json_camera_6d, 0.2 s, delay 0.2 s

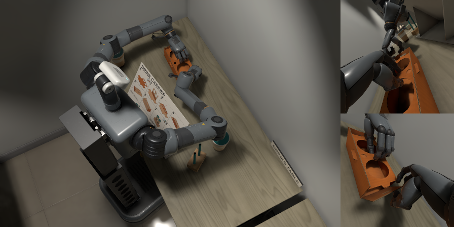R 130 -202 2004, 10 33 94, 49 -84 24, 13, tips 20 27 104, 26 69 109, 6 44 75, -13 40 67. L 57 -313 2058, 27 66 70, -52 -51 69, 16, tips 17 -29 124, 25 -64 125, 6 -58 121, -14 -63 121. Base. Camera 1792, -4 -43 -90
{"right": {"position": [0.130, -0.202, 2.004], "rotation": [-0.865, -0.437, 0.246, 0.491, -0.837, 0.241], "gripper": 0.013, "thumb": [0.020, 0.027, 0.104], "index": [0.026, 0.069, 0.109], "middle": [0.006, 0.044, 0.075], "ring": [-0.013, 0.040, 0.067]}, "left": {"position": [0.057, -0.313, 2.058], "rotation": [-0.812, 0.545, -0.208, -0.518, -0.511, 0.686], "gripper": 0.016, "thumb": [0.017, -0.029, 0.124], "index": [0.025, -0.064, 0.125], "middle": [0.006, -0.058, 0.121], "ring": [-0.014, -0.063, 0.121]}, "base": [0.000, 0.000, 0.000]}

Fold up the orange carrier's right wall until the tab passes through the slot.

{"right": {"position": [0.122, -0.221, 2.013], "rotation": [-0.863, -0.440, 0.249, 0.495, -0.834, 0.242], "gripper": 0.016, "thumb": [0.021, 0.024, 0.109], "index": [0.026, 0.069, 0.109], "middle": [0.006, 0.044, 0.075], "ring": [-0.013, 0.041, 0.067]}, "left": {"position": [0.059, -0.308, 2.062], "rotation": [-0.815, 0.537, -0.217, -0.519, -0.511, 0.686], "gripper": 0.001, "thumb": [0.019, -0.037, 0.122], "index": [0.025, -0.064, 0.125], "middle": [0.006, -0.063, 0.125], "ring": [-0.014, -0.063, 0.121]}, "base": [0.000, 0.000, 0.001]}
